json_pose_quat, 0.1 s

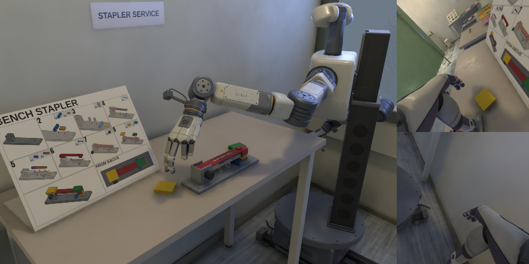R 101 -380 461, 0 0 -100, 97 26 0, 96, tips 15 -12 123, 21 106 124, 4 106 125, -13 107 122, -28 104 102. L 376 853 894, 4 7 -100, 2 -100 -6, 81, tips 15 1 124, 24 -95 125, 6 -96 125, -10 -40 66, -21 -39 59. Base. Camera -40 1607 1339, 39 -84 -38, -91 -42 0
{"right": {"position": [0.101, -0.380, 0.461], "rotation": [0.000, -0.609, -0.793, -0.001], "gripper": 0.096, "thumb": [0.015, -0.012, 0.123], "index": [0.021, 0.106, 0.124], "middle": [0.004, 0.106, 0.125], "ring": [-0.013, 0.107, 0.122], "little": [-0.028, 0.104, 0.102]}, "left": {"position": [0.376, 0.853, 0.894], "rotation": [0.032, -0.999, -0.012, -0.019], "gripper": 0.081, "thumb": [0.015, 0.001, 0.124], "index": [0.024, -0.095, 0.125], "middle": [0.006, -0.096, 0.125], "ring": [-0.010, -0.040, 0.066], "little": [-0.021, -0.039, 0.059]}, "base": [0.000, 0.000, 0.000]}

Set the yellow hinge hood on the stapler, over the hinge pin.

{"right": {"position": [0.101, -0.380, 0.462]}, "left": {"position": [0.403, 0.865, 0.878], "rotation": [0.011, -0.996, -0.086, -0.008]}}
